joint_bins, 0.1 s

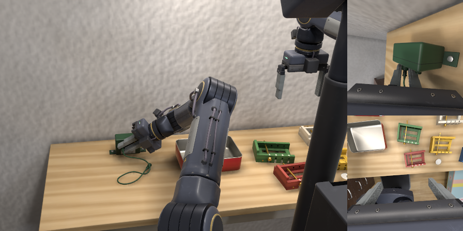R joints -11 9 12 82 -21 97 22, 404 -189 322, 0 0 -100, 0 -100 0, 110. L joints -32 71 -45 72 -44 54 33, 628 292 42, 22 81 -55, 0 -56 -83, 15. Torso joints 423. Base. Camera -542 376 798, 86 -19 -47, -20 -98 3

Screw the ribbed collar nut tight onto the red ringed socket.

128 128 128 128 128 128 128 255 128 128 128 128 128 128 128 70 128 128 128 128
